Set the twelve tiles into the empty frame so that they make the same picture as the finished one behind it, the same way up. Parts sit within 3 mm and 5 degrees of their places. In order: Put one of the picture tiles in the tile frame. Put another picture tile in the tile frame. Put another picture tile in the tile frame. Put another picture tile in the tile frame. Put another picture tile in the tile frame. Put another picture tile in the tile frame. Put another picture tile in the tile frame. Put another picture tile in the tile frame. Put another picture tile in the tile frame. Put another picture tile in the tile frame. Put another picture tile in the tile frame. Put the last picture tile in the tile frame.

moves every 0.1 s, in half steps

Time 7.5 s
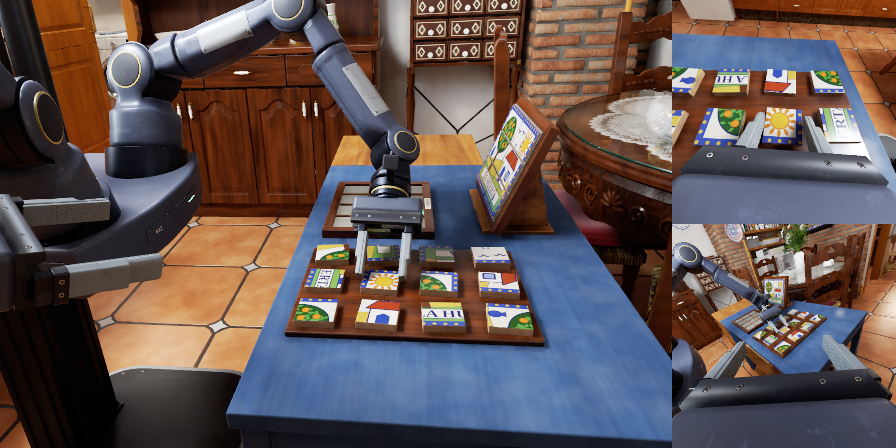C523 R452543358571523566565514425110e392465361 L513596425484561422402500521055e481502504

L500462502500482500500
L500454504500470500500
L503456510498464500500
L506468519498462500500
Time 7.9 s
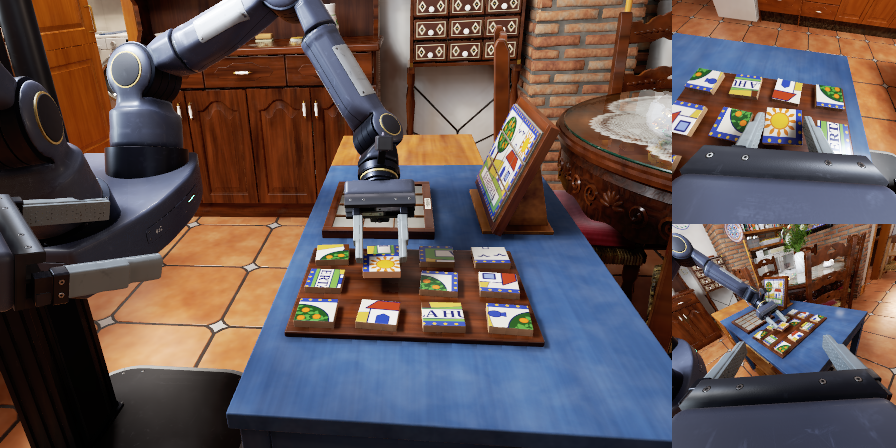C523 R452543358571523566565514425110e392465361 L513588426499561421400500501055e478492510

L508478523498462500500
L507488525500460500500
L503498524500464502500
L498504522502472502500
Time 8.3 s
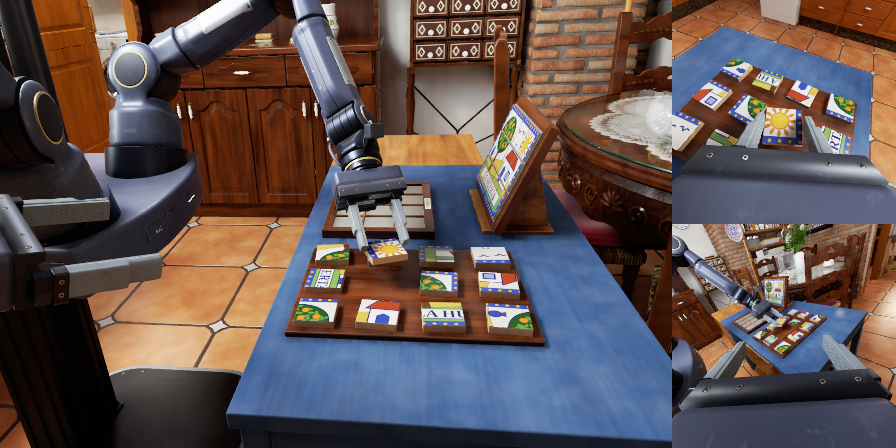C523 R452543358571523566565514425110e392465361 L515585430521561423404500473055e479493525

L502500520500478500500e518616616
L506492517498480498500e507602587
L511490513498476498500e502584559
L508494519498472500500e497582546
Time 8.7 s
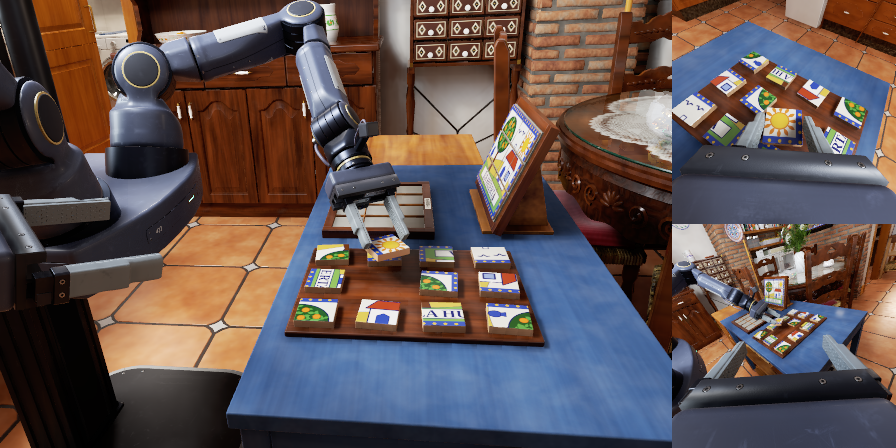C523 R452543358571523566565514425110e392465361 L516585434533561428409500458055e481514544

L507498525498466500500
L509498527500462498500
L509498527500462498500
L507498527500460500500
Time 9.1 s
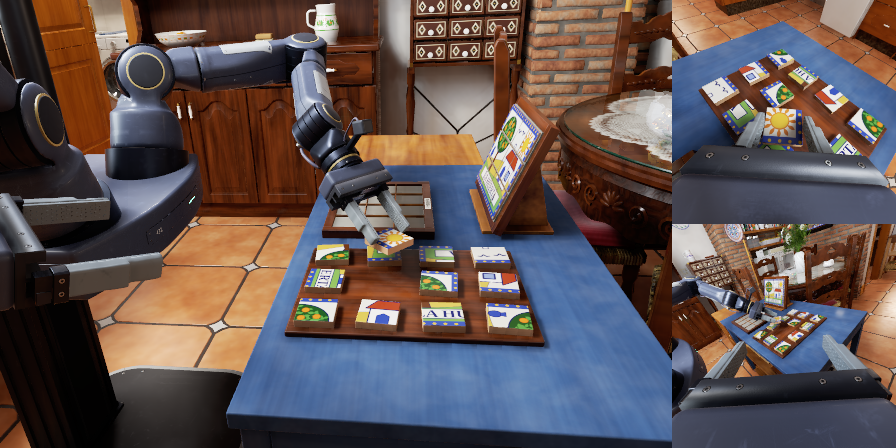C523 R452543358571523566565514425110e392465362 L518585439551561439424500436055e480529550

L507498529500460500500
L507498529500460500500
L507500529500460500500
L507500529500460500500
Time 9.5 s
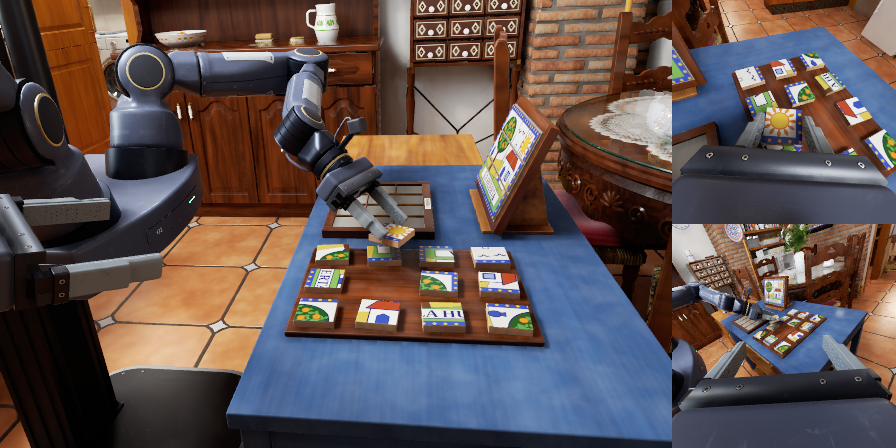C523 R452543358571523566565514425110e392465362 L520585445567561457446499416055e481536548

L507498527500462500500
L507498527500462500500e507522469
L507498529500460498500
L505500529500462500500
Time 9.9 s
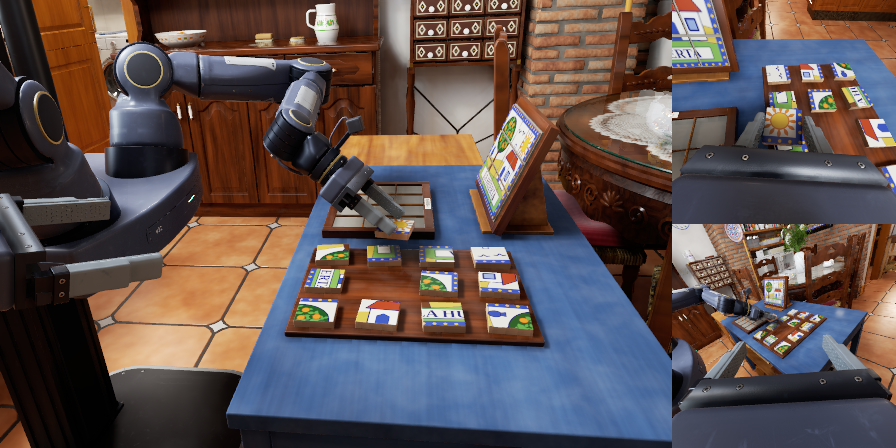C523 R452543358571523566565514425110e393465361 L522584451576561478473499404055e482540541

L507500529500462500500
L507498529500460500500
L505498529500460500500
L505498529500462500500
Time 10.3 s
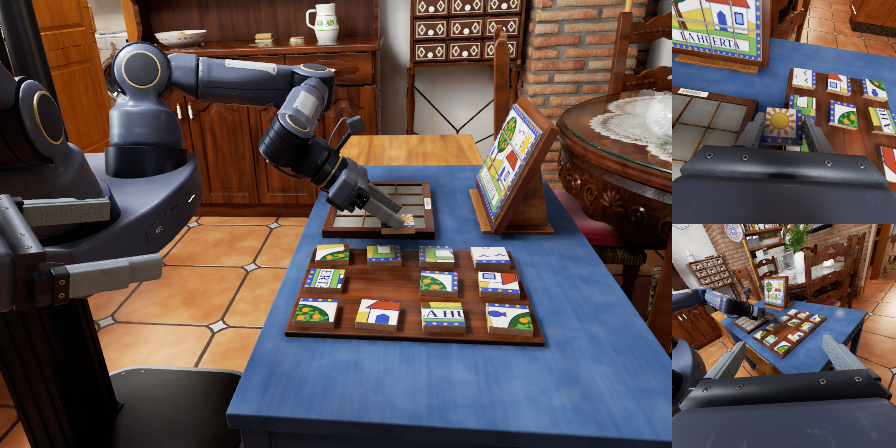C523 R452543358571523566565514425110e393465361 L524585457579561500501499400055e484542534

L507498531500460500500
L505498529502460500500
L505498529502460500500
L505500529500462500500e505492468
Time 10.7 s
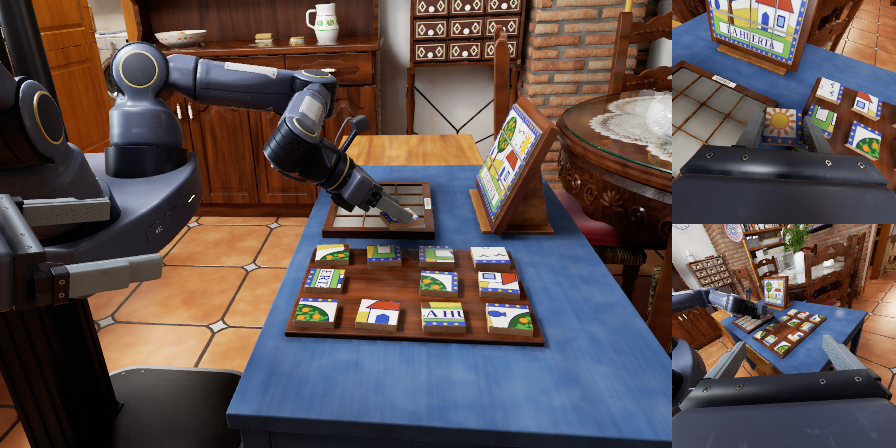C523 R452543358571523566565514425110e392465361 L525585463576561524530500405055e485544527

L505498531500462500500e508472467
L505496529500462498500e508462465
L505498529500460500500e508456465
L505498529500462500500e506458466
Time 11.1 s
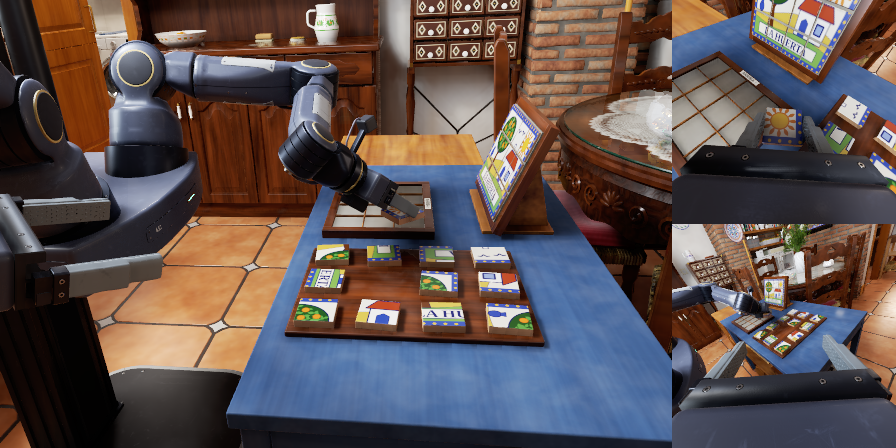C523 R452543358571523566565514425110e393465361 L526585468567561542553500415055e486537520

L505498529500462500500e503462468
L505498529498462500500e503462468
L503498528498460500500e501468468
Re500500496 L503496528500460500500e499470468
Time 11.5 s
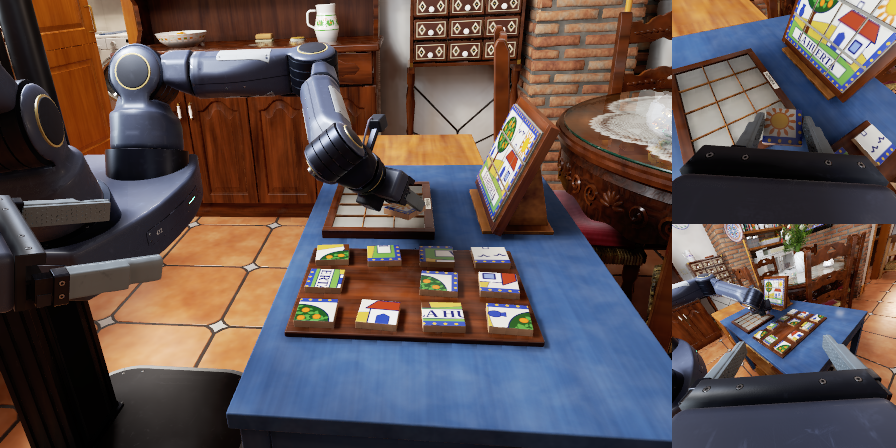C523 R452543358571523566565514425110e392465362 L528585474550561562578500437055e487529513

L503498528500462500500e497468470
L505504529500462500500e498478466
L505504527500462500500e496480463
L503512524500462500500e494486461
